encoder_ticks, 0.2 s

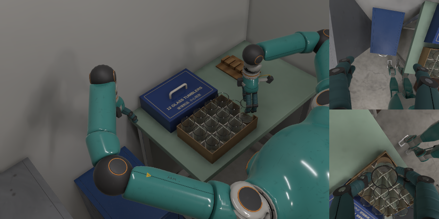R joints 83 81 -44 131 100 -97 -69, 375 -234 938, -1 1 -100, -77 64 1, 48, tips 0 -33 146, 12 32 147, -12 32 147. L joints 132 72 -90 84 -67 98 -49, 540 254 1075, 0 0 -100, 0 -100 0, 126, tips 0 75 145, 12 -74 147, -12 -74 147. Torso joints 414. Base. Camera -168 645 1968, 53 -45 -72, -70 -70 -8
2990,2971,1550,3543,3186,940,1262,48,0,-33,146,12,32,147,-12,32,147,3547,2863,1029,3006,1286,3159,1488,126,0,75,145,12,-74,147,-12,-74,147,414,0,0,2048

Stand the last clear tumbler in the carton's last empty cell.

2950,2963,1530,3556,3132,968,1262,33,0,-22,143,12,23,145,-12,24,145,3547,2863,1029,3006,1286,3159,1488,126,0,75,145,12,-74,147,-12,-74,147,414,0,0,2048
